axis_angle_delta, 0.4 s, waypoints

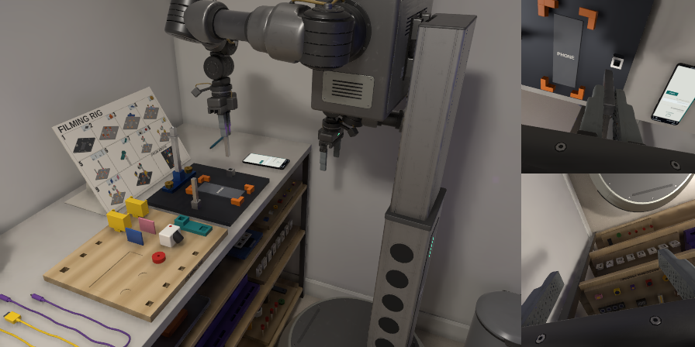R 226 -222 26, 0 0 -100, 0 100 0, 110. L 491 31 176, -11 8 -99, 11 -99 -10, 11. Base. Camera -258 1043 703, 46 -75 -48, -86 -51 -2

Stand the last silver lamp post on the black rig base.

right position: 0.0 0.1 0.0
left position: -0.2 -1.0 -4.1; rotation: 0.15 0.49 -0.86 0.3; gripper: 0.0
base: 0.0 0.0 0.0
